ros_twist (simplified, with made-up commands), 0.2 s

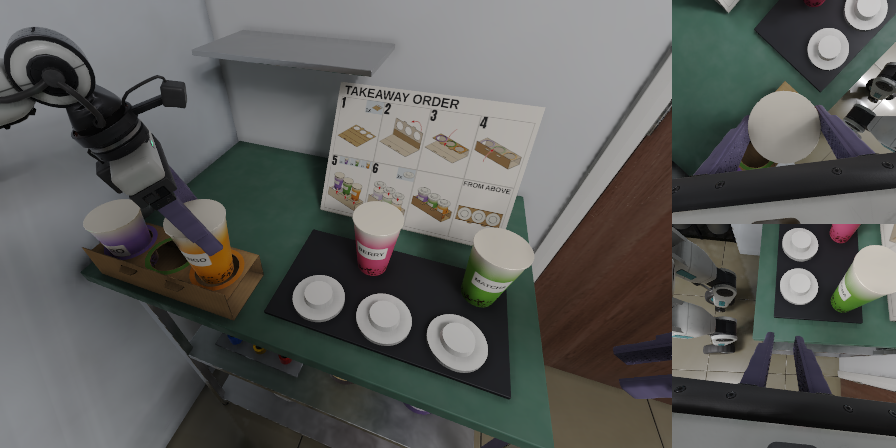R 367 -284 143, 10 49 -87, 98 -20 0, 30. L 445 311 167, 19 -20 -96, -71 -70 0, 91. Base. Head 14 44. Camera 151 20 509, 70 17 -69, 23 -97 0

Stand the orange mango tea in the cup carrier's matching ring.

right_twist: {linear: {x: 0.000, y: 0.000, z: 0.000}, angular: {x: 0.00, y: 0.00, z: 0.00}}
right_gripper: {position: 0.030}
left_twist: {linear: {x: 0.005, y: 0.003, z: -0.141}, angular: {x: 0.00, y: 0.00, z: 0.00}}
left_gripper: {position: 0.088}
cmd_vel: {linear: {x: 0.000, y: 0.000}, angular: {z: 0.00}}
head: {pan: 0.00, tilt: 0.00}
